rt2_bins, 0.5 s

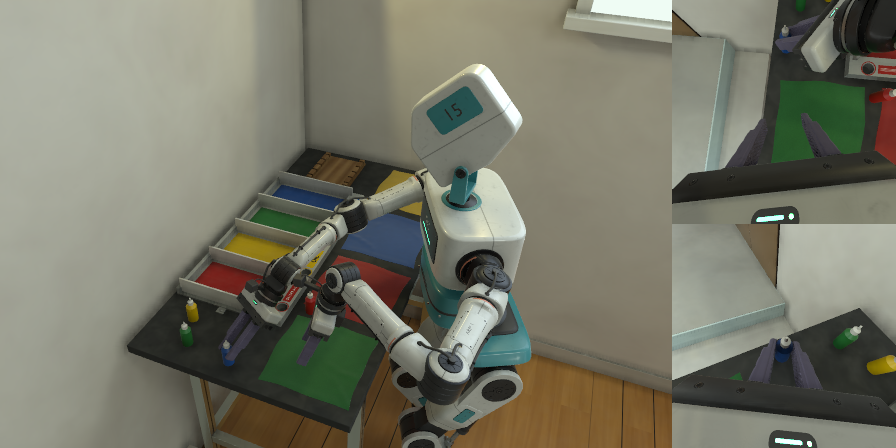R 676 187 882, 60 38 -70, 54 -84 0, 29. L 474 254 959, 34 -6 -94, -18 -98 0, 64. Base. Camera 454 1217 2058, -4 -80 -60, -100 5 1

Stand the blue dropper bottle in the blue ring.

0 104 91 170 128 128 127 205 128 128 128 128 128 128 127 128 128 128
